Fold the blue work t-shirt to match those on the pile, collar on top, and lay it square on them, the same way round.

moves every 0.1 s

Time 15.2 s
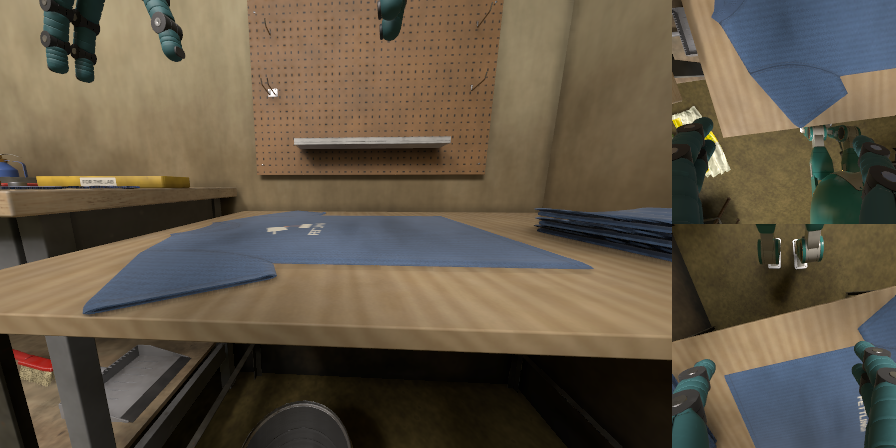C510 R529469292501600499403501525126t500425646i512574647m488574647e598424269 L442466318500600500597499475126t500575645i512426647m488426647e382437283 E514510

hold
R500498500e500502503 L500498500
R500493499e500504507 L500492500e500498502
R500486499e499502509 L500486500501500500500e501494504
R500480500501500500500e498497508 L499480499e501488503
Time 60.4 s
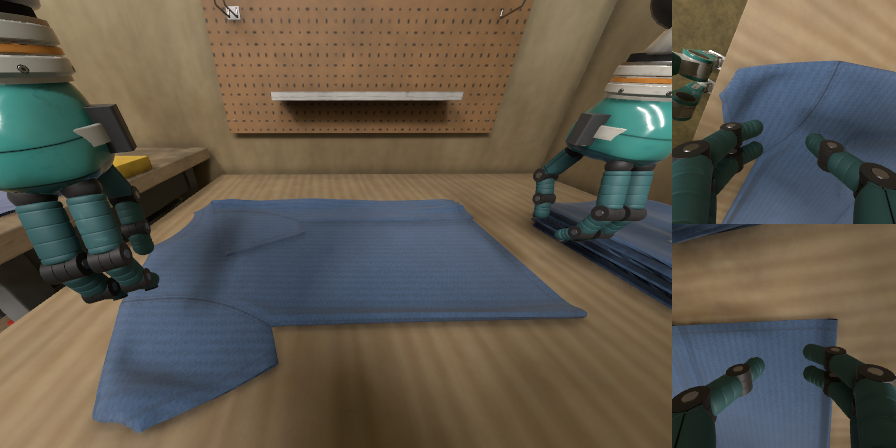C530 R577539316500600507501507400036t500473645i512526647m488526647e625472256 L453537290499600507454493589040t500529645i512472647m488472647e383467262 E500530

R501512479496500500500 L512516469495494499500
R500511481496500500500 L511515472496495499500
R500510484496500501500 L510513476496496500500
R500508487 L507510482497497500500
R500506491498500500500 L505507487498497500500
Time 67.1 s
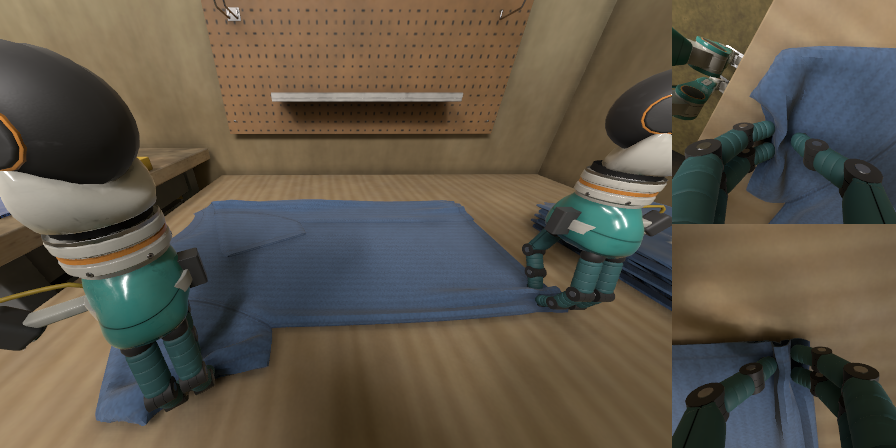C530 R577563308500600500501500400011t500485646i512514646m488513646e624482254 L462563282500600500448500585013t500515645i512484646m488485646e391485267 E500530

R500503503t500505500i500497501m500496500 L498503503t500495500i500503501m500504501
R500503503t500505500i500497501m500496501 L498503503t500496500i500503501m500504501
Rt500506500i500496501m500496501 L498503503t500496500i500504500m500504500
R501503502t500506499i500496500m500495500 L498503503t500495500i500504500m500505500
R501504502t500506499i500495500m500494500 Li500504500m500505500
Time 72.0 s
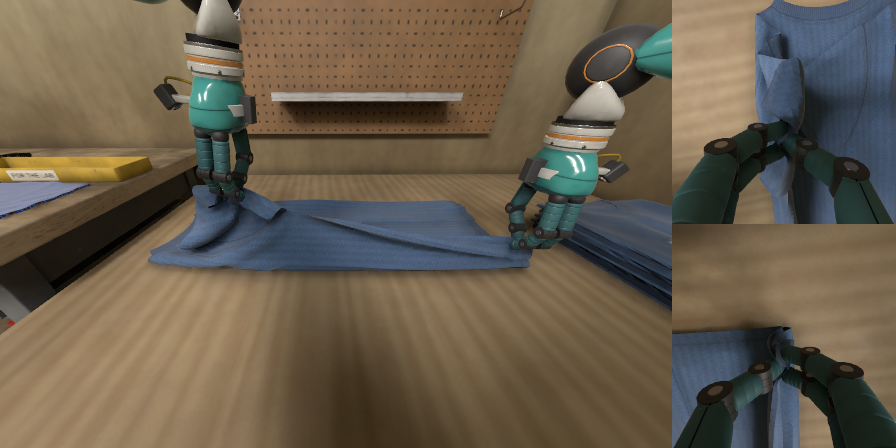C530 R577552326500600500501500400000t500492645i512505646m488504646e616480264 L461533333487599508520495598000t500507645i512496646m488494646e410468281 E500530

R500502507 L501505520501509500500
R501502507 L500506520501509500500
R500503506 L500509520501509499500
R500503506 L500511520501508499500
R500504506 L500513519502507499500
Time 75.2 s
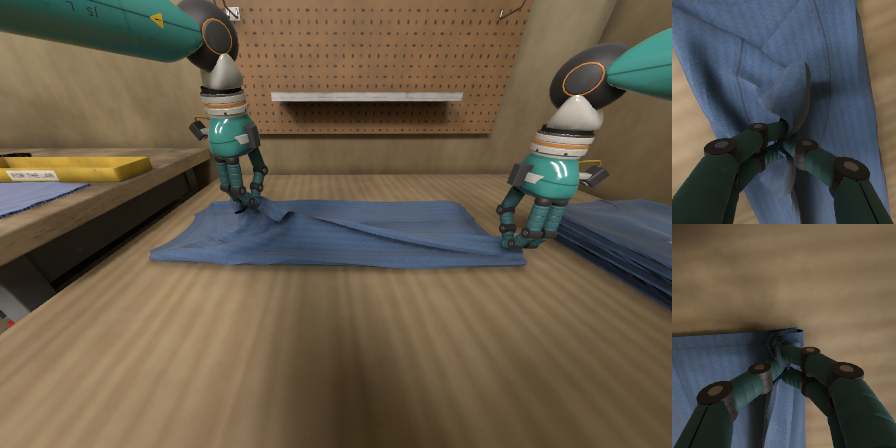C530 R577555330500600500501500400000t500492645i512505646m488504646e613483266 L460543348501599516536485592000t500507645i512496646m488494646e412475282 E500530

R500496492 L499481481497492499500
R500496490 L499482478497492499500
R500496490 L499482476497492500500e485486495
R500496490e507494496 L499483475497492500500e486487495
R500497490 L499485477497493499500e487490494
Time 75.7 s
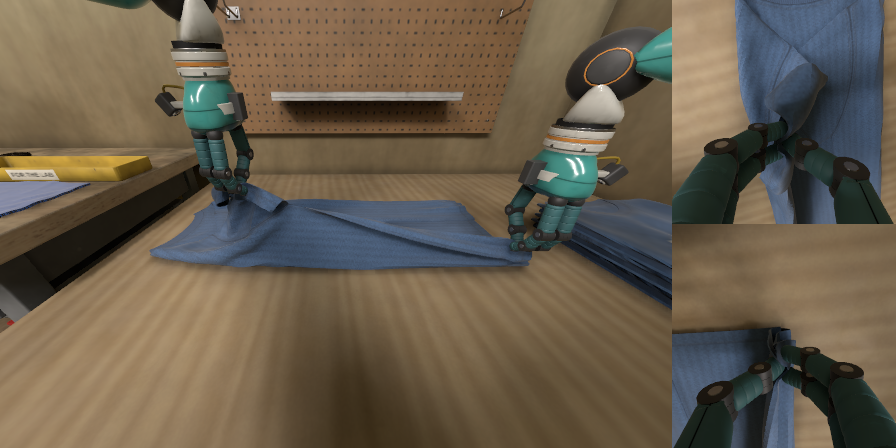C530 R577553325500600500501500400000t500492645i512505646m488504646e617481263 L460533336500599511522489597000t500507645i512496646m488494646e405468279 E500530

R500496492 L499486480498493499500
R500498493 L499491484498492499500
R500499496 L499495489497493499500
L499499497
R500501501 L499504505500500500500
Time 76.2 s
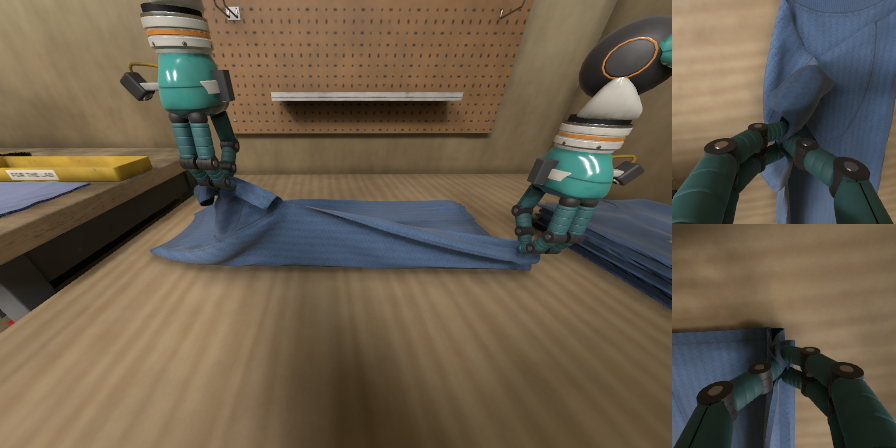C530 R577552322500600500501500400000t500492645i512505646m488504646e619479261 L459528329500600507510493599000t500507645i512496646m488494646e401466277 E500530

R500502503 L500510512501503500500
R500504505 L499516517501505500500
R500504506 L499519520501505501500
R500505506 L500521521501504501500
R500504505 L500521518502504500500
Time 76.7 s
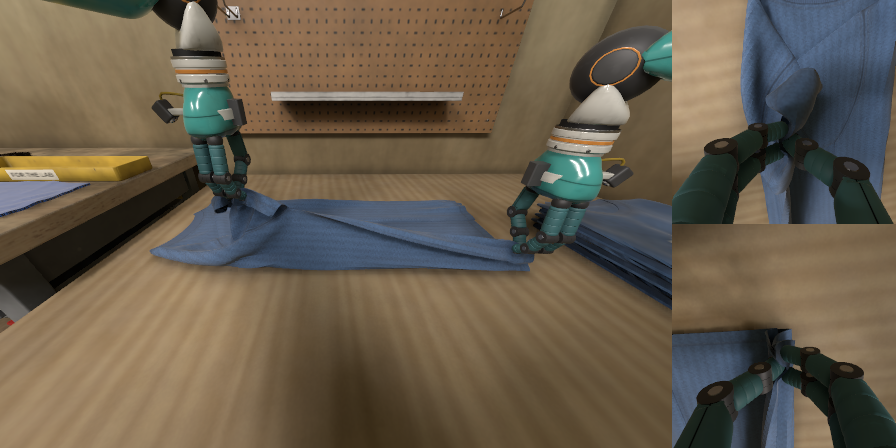C530 R577554324500600500501500400000t500492645i512505646m488504646e617481263 L459537338500600509517491598000t500507645i512496646m488494646e406471280 E500530

R500505503 L500520515502504500500
R500505503 L500520512502504500500
R500506503 L500521510502504500500
R500506503 L500521509502504501500
R501506502 L500521508502504501500
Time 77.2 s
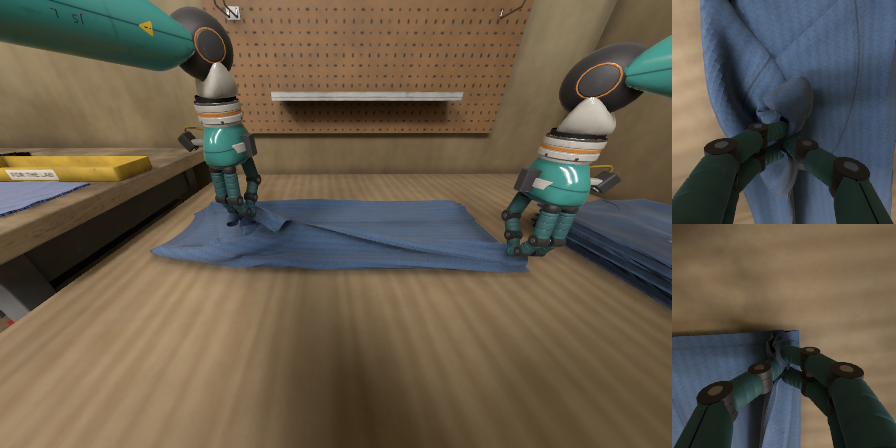C530 R577556326500600500501500400000t500492645i512505646m488504646e616482264 L459548344500599512525488596000t500507645i512496646m488494646e411477281 E500530

R500505501 L500521507501504500500
R500505501 L500518505501503500500
R500504501 L501513503501502500500
R500503501 L501510501501502500500
L500505501
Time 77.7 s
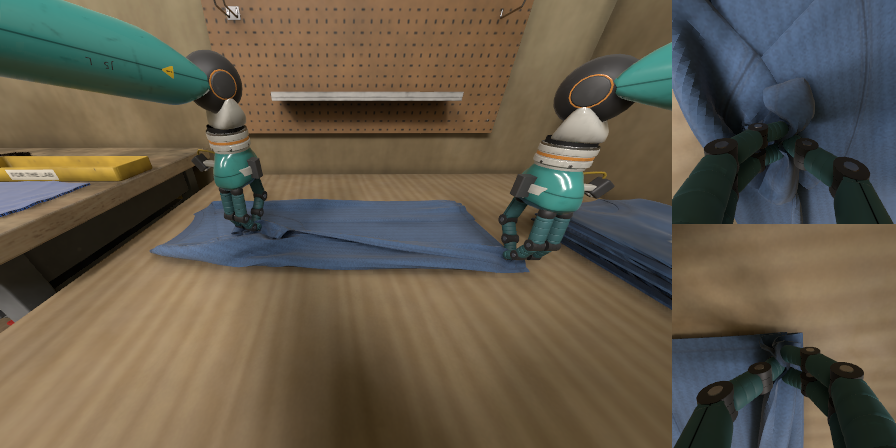C530 R577559327500600500501500400000t500492645i512505646m488504646e615484265 L459557347501599514530487594000t500507645i512496646m488494646e413481281 E500530

R500501500
hold
L500500500
Rt500532478i500477486m500476486 Lt500470479i500523486
R500500501t500521487i500487492m500487492 L500500501t500480487i500513492m500514492
R500500502t500498497i500507499m500507499 L501500502t500503497i500493499m500494499
R500500503t500481500i500521501m500521501 L501499503t500520501i500478501m500480501
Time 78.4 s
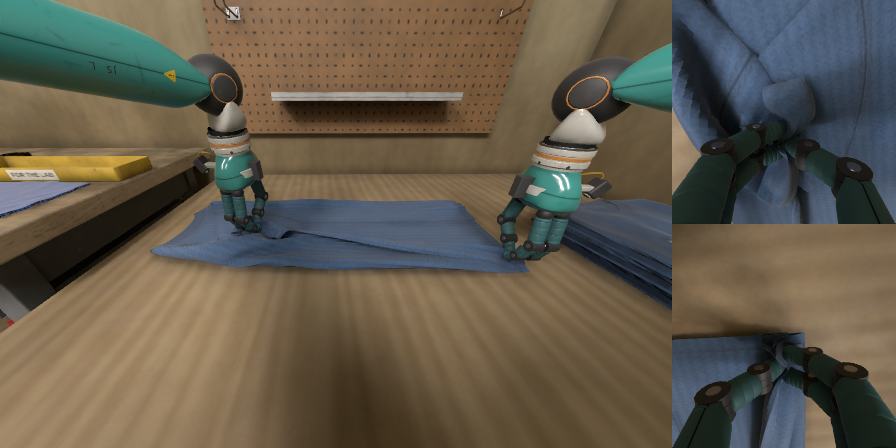C530 R577559327500600500501500400000t500491644i512508645m488508645e615484265 L459557347501599514530487594000t500508643i512493645m488492645e414482281 E500530

R500500503t500478501i500523501m500524502 L501499503t500524502i500476502m500477502
R500500503t500482501 L501500503t500519502
R500500504t500493500i500508500m500508500 L502500503t500507500i500492500m500492500
R500500504i500502500m500502500 L501499503i500498500m500498500
R500499503 L501499503
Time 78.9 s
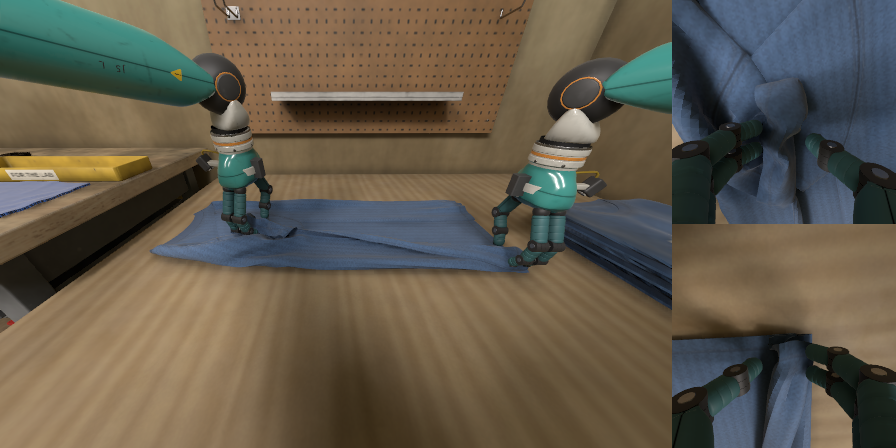C530 R577559329500600500501500400040t500471645i512528646m488528647e614484266 L459557349501599514530486594040t500529645i512472647m488472647e416482282 E500530

R500499503 L501500503
R500500503 L501500503
R500500503 L501500503
R500500503 L501500502
R500500503 L501500502
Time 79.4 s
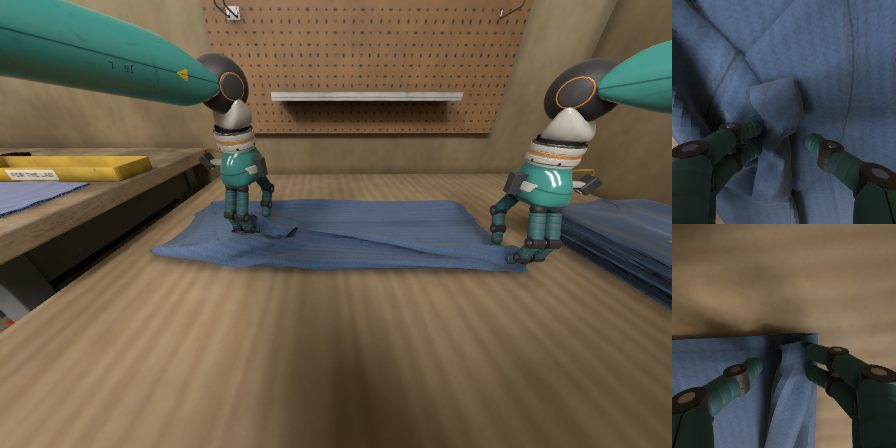C530 R577559331500600500501500400040t500471645i512528646m488528647e612484267 L460557350501599514530486594040t500529645i512472647m488472647e417482283 E500530

R500500503 L501500503
R500500503 L501499503
R500500503 L501499503
hold
hold
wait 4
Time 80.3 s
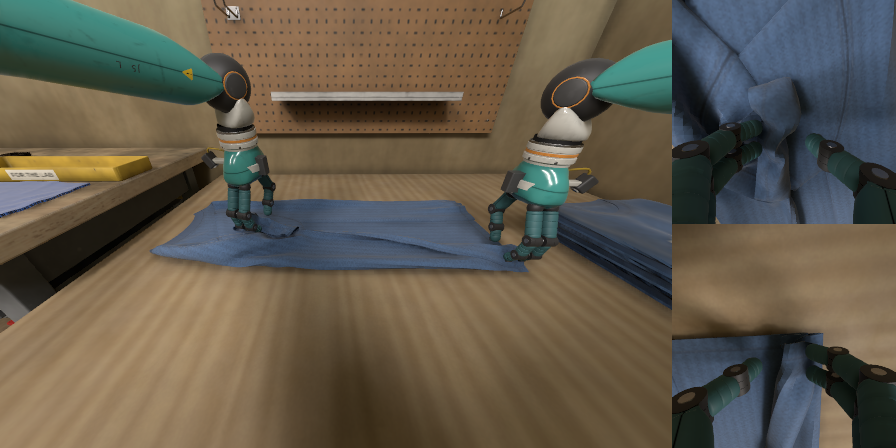C530 R577559332500600500501500400040t500471645i512528646m488528647e611484268 L461556352501599514530486594040t500529645i512472647m488472647e419482283 E500530

R500500502 L500500501
R500501504 L500500503501499500500
R500501506501500500500 L502500505503499500500
R500501508 L502500507504499500500
R500500510501500500500 L503500508504499500500
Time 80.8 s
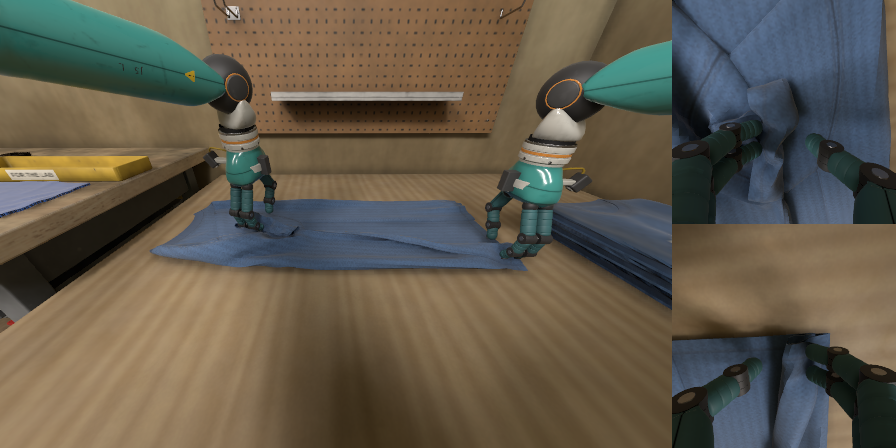C530 R577559335500600501501501400040t500471645i512528646m488528647e610485269 L461556354500598518529482594040t500529645i512472647m488472647e419482283 E500530

R500501511502500500500 L503500510504499500500
R500501511 L503500510505499500500
R500500511502500499500 L502500510505498500500
R500500511 L502500510505498500500
R500500511502500500500 L502499511505499500500
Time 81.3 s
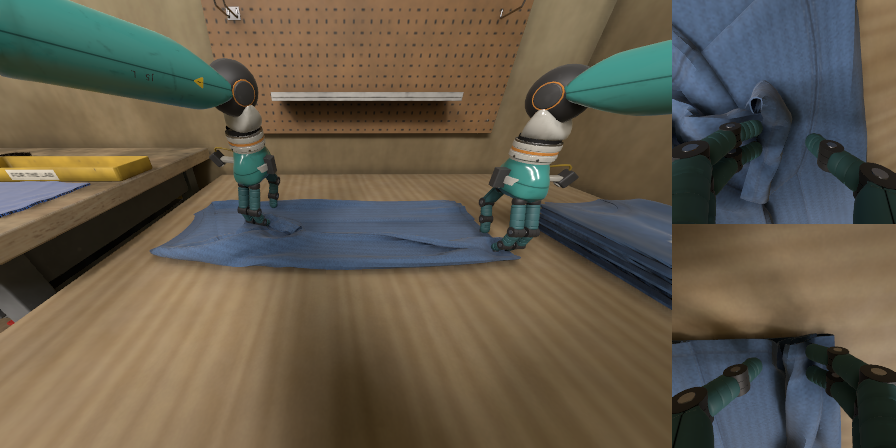C530 R577560341500600504501504400040t500471645i512528646m488528647e606486271 L462556360500596527527474593040t500529645i512472647m488472647e422482284 E500530

R500500511 L503499511504499500500
R500500511502500500500 L504500511504499500500
R500500511502500500500 L504500511504499500500
R500500510502501500500t500502500i500498500m500497500 L502500510504498499500
R500499509502500500500t500507499i500495499m500494499 L503499509504499499500
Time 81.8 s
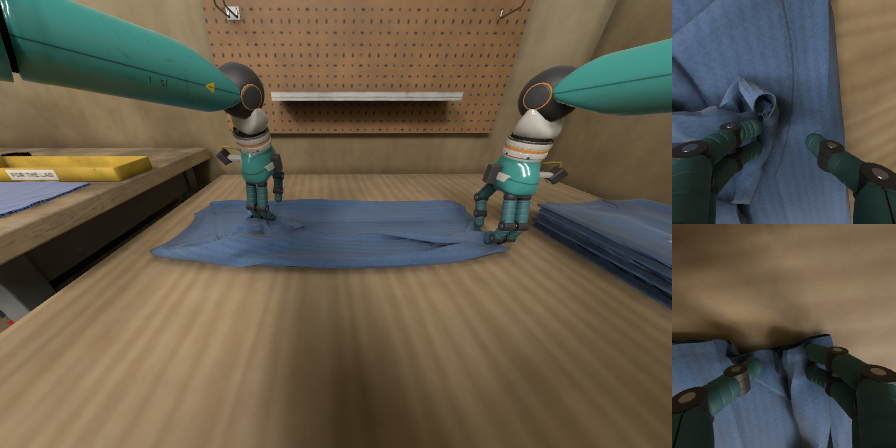C530 R577560347500600507500507400038t500472645i512527646m488527647e602486274 L464556366500594534524467591040t500529645i512472647m488472647e425483284 E500530

R500499508502500500500t500511498i500492499m500491498 L502500508504499500500
R500499506t500508498 L502500507503499500500
R500500504501500500500t500503500 L501500505
Rm500498500 L501500502501500500500
Rt500499501m500500501
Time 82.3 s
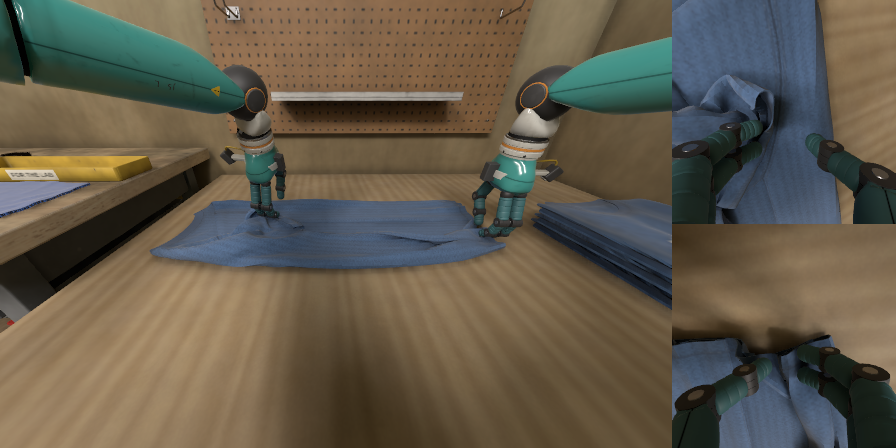C530 R577559349500600509501509400023t500480644i512520645m488520645e601486275 L465556369500593537524464590040t500529645i512472647m488472647e427483285 E500530

Rt500499501i500500501
Rt500499501 L499500500
Rt500499501
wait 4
R500501498 L500500502501500500500
R500501495499500500500 L501499504
R500501491 L502499506502499500500
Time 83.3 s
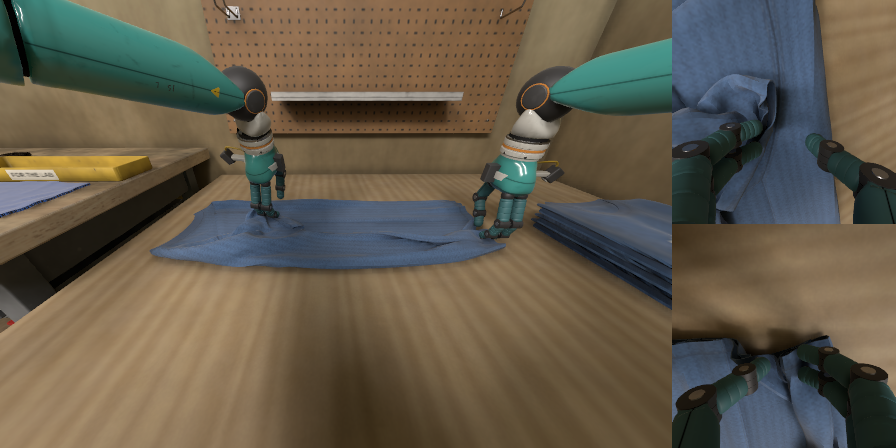C530 R577560348500600508501508400025t500478645i512520646m488520646e602486274 L465556369499592538524463590040t500529645i512472647m488472647e427484285 E500530

R501500488498500500500 L502497509503499500500
R501501486497500500500 L501496509504499499500
R499501486497500500500t500493500i500508500m500508500 L501495508505499499500
R500501487 L501495505
R500500488498500500500t500494500i500506500e507495496 L500493502503500500500
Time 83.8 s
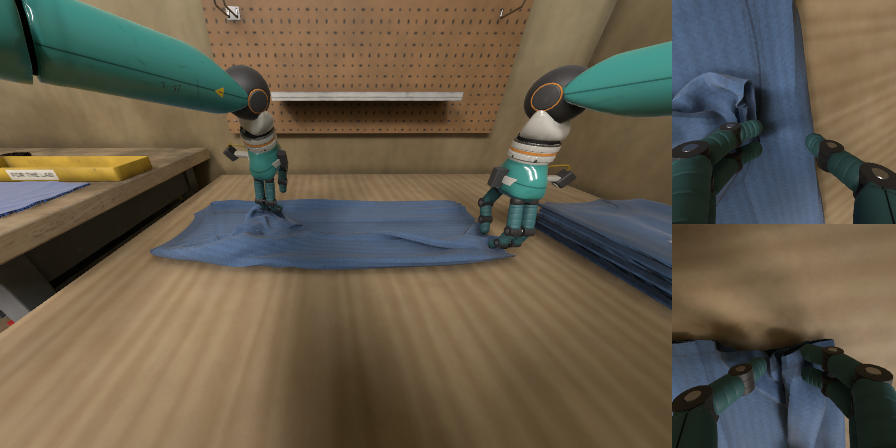C530 R577560341500600505501505400035t500474645i512525646m488525646e606486271 L466553373500590544522457588040t500529645i512472647m488472647e429483285 E500530

R500500489 L499491500502499500500
R500499491499500500500m500501501 L498490500
R500501490 L499489500500499499500
R500500491499500500500 L499487499500499499500
R500500492 L498485499500499499500
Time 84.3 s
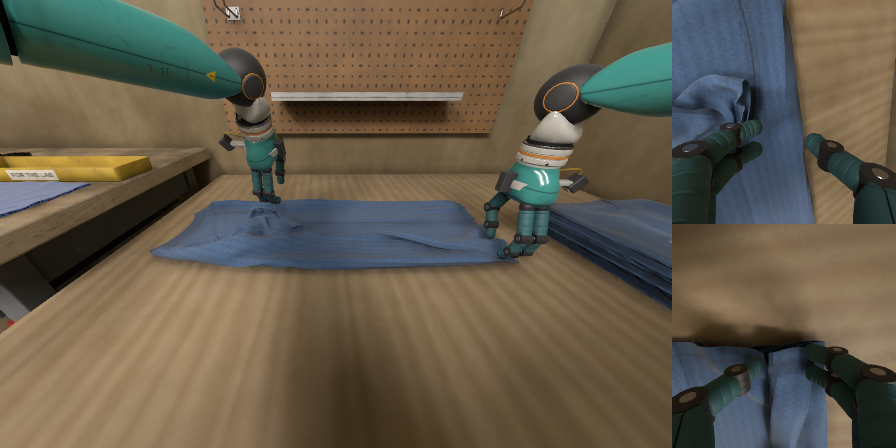C530 R577560335500600503501503400040t500471645i512528646m488528647e610485269 L465548373500589546520455587040t500529645i512472647m488472647e426480285 E500530

R500500493499500500500 L497484499500499499500
R500500493498500500500 L496483498
R500500494 L496482498500499500500
R500500496 L497482498
R500500497 L497484497500499499500
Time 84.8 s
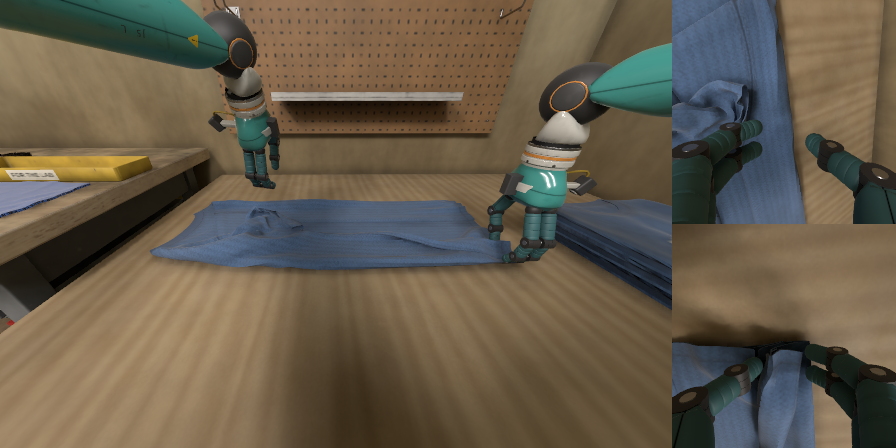C530 R577560332500600501501501400040t500471645i512528646m488528647e611485268 L463538373500589546518455587040t500529645i512472647m488472647e422475285 E500530

R500500498 L497488497
R500500499499500500500 L497492498499499500500
L499496500
L500499500500500500500
L500500500
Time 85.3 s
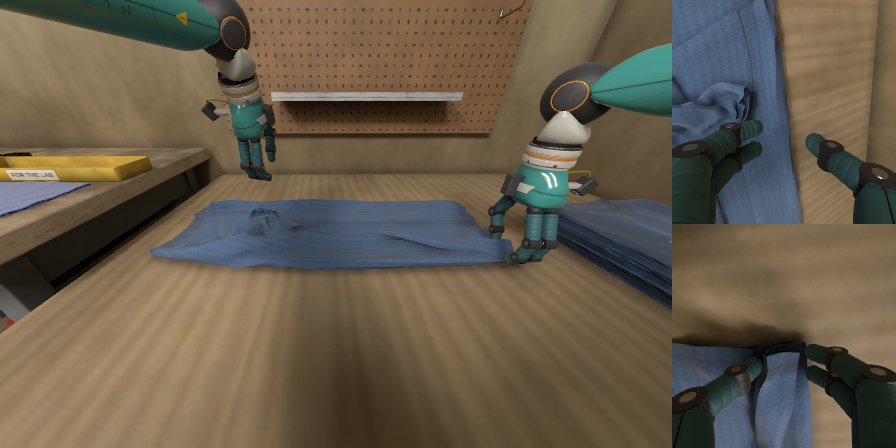C530 R577560331500600500501500400040t500471645i512528646m488528647e611485267 L462535372500589545517455588040t500529645i512472647m488472647e420473284 E500530

hold
hold
R500498501
R500496502
R500493503501500500500
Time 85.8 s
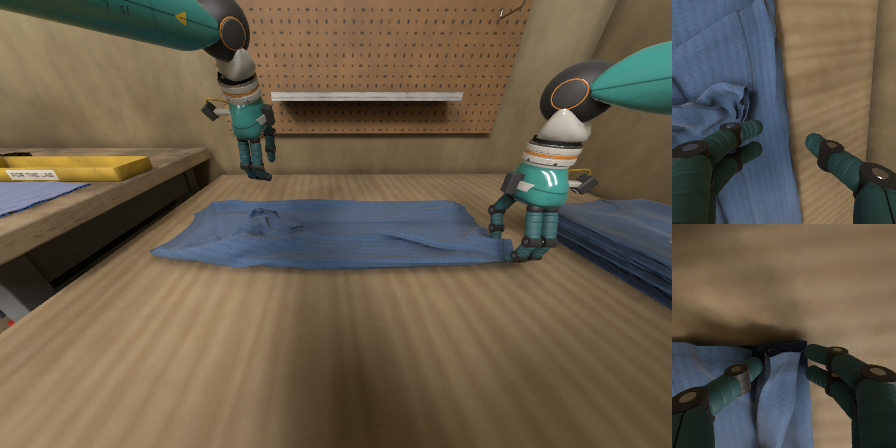C530 R577559332500600500501500400040t500471645i512528646m488528647e611484268 L462535372500589545517455588040t500529645i512472647m488472647e420473284 E500530

R499493505
R500493509501500500500
R500494512502500500500
R500495514 L500500500
R500495514502500500500
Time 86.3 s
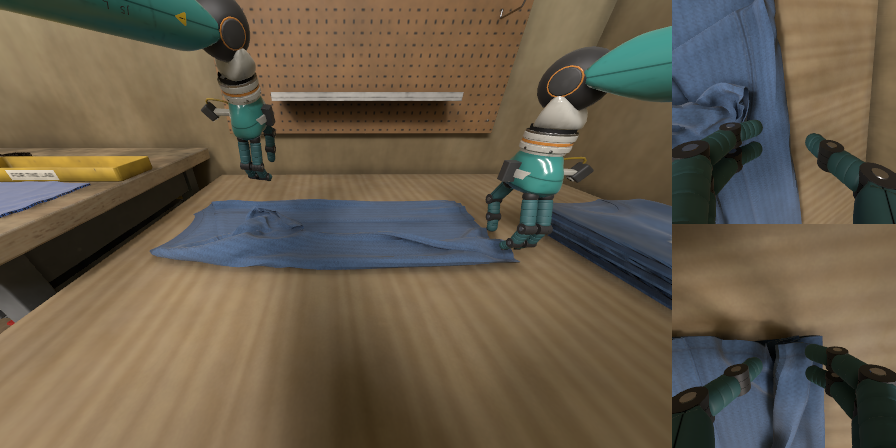C530 R577556337500600502501502400040t500471645i512528646m488528647e609483270 L462535372500589545517455588040t500529645i512472647m488472647e420473284 E500530

R500494515503500500500
R500493515504500500500
R500493515504500500500
R500493514503500500500
R499492511503500500500
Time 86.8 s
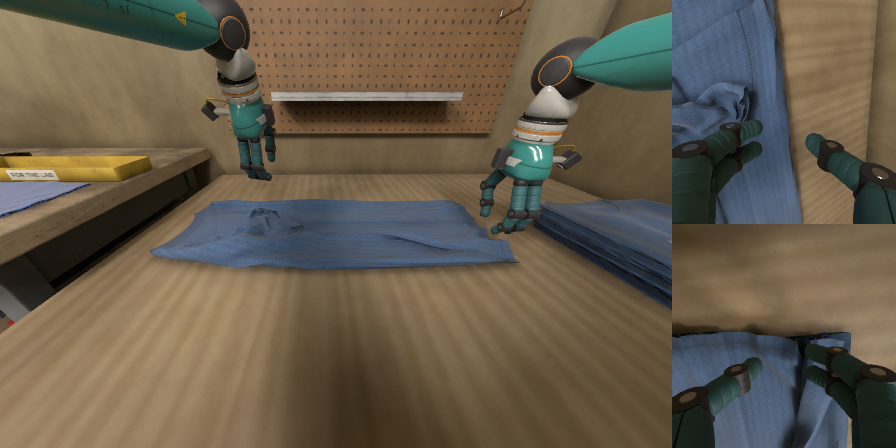C530 R577552345500600508501508400040t500471645i512528646m488528647e606482272 L462534372500589545517455588040t500529645i512472647m488472647e420473284 E500530

R499491507503500500500
R500490504
R501489502502500500500
R502488501
R502487500501500500500
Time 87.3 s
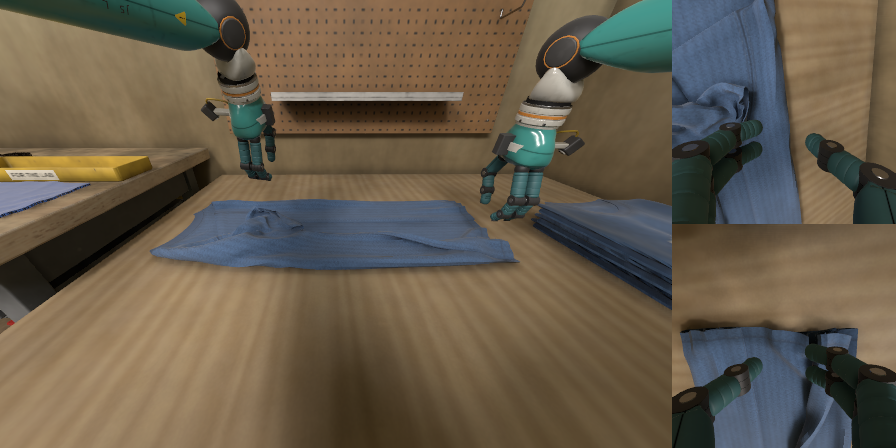C530 R577546348500599512501512401040t500471645i512528646m488528647e606480272 L462534372500589545517455588040t500529645i512472647m488472647e420473284 E500530

R501486500501500500500
R502485501501500500500
R502485501
R501487500501500500500
R501490500
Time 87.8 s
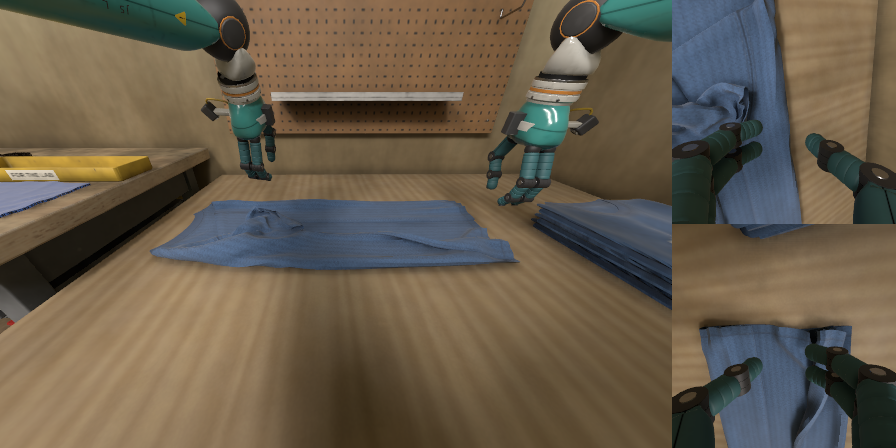C530 R578539348500599514501514401040t500471645i512528646m488528647e608476272 L462535372500589545517455588040t500529645i512472647m488472647e420473284 E500530

R502493500
R501496500
hold
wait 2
R500500499 L500500499
R500500497 L500500497 B502500500
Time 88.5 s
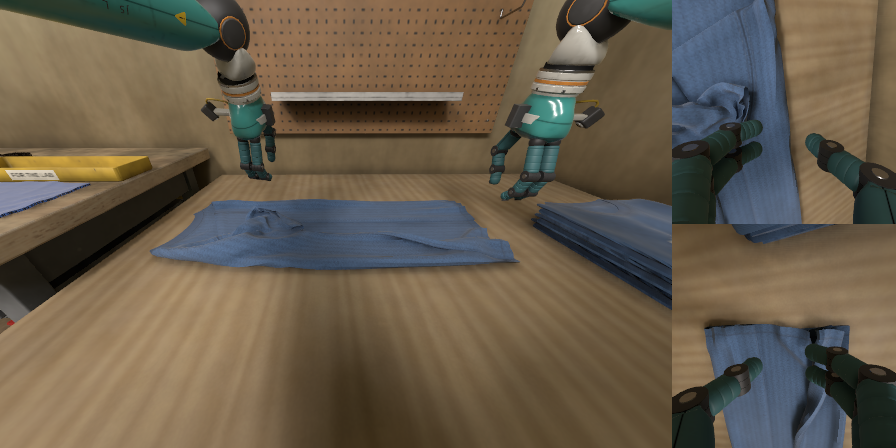C530 R579537348500599514501514401040t500471645i512528646m488528647e609475271 L462534372500589545517455588040t500529645i512472647m488472647e419473284 E500530

R500501494 L500500494 B506500500
R500501491 L500500492 B509500500
R501501490 L500501491 B511500501
R501500488e510495492 L500501489 B512500501
R500500486 L500500486 B514500501
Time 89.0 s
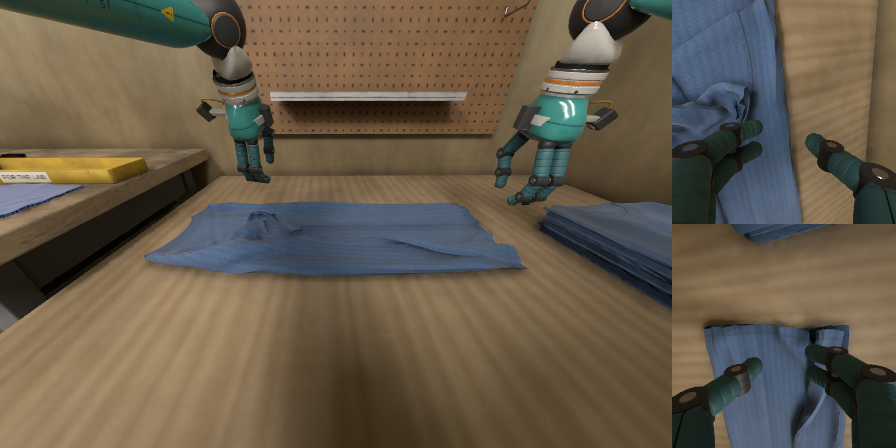C530 R579537343500599514500514401040t500471645i512528646m488528647e613475268 L462534367500589545517455588040t500529645i512472647m488472647e415472283 E500530

R501500485 L501500485 B515500501
R501501485 L501501486 B515500501
R501501486 L501501487 B514500501
R501500486 L500500487 B513500500
R500499488 L500499488 B511500500
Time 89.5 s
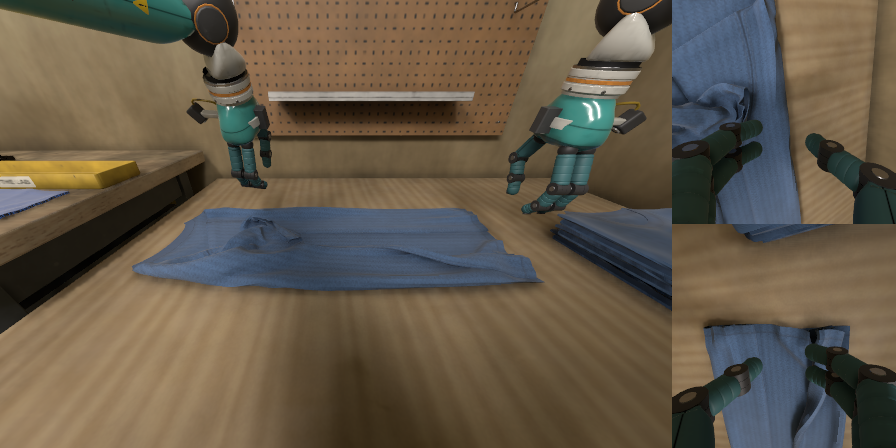C530 R579537335500599514501514401040t500471645i512528646m488528647e618473263 L463535359500589545517455588040t500529645i512472647m488472647e410472281 E500530

R501500490 L501499490 B509500501
R500500492 L500500493 B507500501
R500500495 L500500496 B505500500
hold
hold
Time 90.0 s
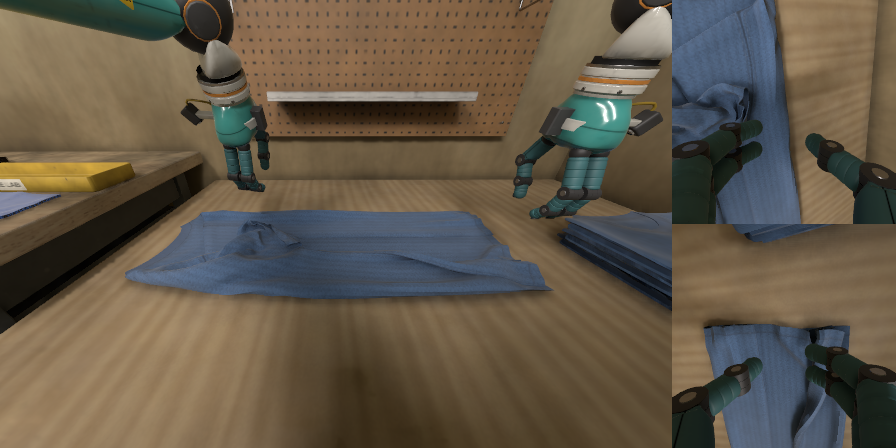C530 R579537331500599514500514401040t500471645i512528646m488528647e620473261 L463535356500589545517456588040t500529645i512472647m488472647e408471280 E500530

hold
E503500
E519500
E541500
E556500
